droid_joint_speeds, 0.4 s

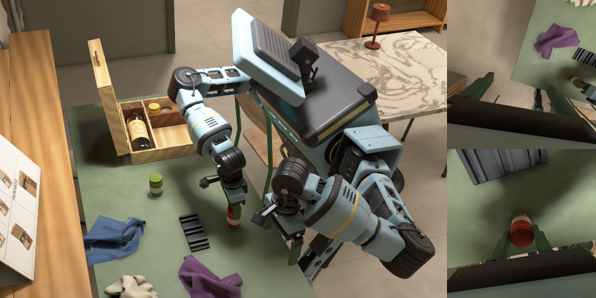R joints 128 3 -108 107 101 -69 107, 351 55 66, -10 2 -99, -14 -99 -1, 44. L joints 127 72 -69 115 106 -115 47, 400 381 284, 0 0 -100, 0 -100 0, 110. Torso joints 389. Base. Camera 888 1020 1192, -35 -70 -62, -90 43 3

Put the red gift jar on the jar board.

[0.20, 0.11, 0.18, 0.03, 0.25, -0.16, -0.11, 0.69, -0.01, 0.00, 0.00, 0.00, 0.00, 0.01, 0.00, 0.00, 0.003, 0.000, 0.000, 0.000]
